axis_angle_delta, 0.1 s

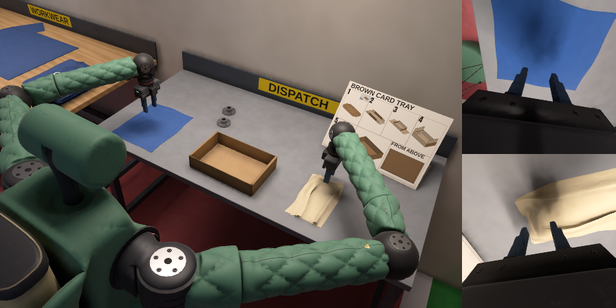R 864 -347 57, 0 2 -100, -100 0 0, 44. L 750 468 123, 0 0 -100, 100 0 0, 45. Base. Camera -215 -585 1054, 64 41 -65, 55 -83 2

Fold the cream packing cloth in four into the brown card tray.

right position: -2.4 -0.6 0.9; rotation: 1.00 0.03 0.00 1.5
left position: -0.8 -5.1 0.4; rotation: -0.98 0.16 0.11 0.5
base: 0.0 0.0 0.0
